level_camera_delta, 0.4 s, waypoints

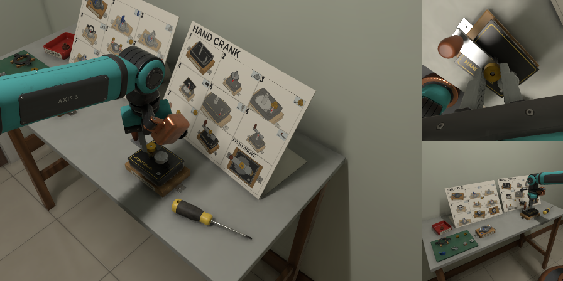R -149 708 694, 0 100 0, 96 0 27, 23. Base. Camera 1602, 0 71 71, 100 0 0

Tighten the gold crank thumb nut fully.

R500500500500543500477 B500500500
